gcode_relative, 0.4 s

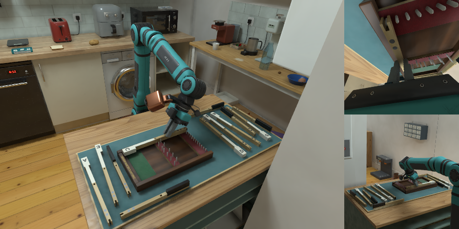R 678 -38 949, 10 -51 -85, 98 18 1, 12. Camera 1342 -302 1520, -77 33 -55, 36 93 4

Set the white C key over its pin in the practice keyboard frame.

G91 G1 X0.0 Y0.0 Z0.0 A0.0 B0.0 C0.0 S26.5
